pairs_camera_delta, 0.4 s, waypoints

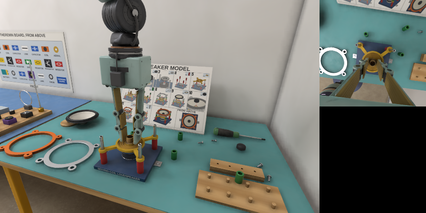R -95 88 553, -2 94 35, 95 12 -28, 35. Camera 375, 2 -93 -36

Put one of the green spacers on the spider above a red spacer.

position x=+12 y=-20 z=-8
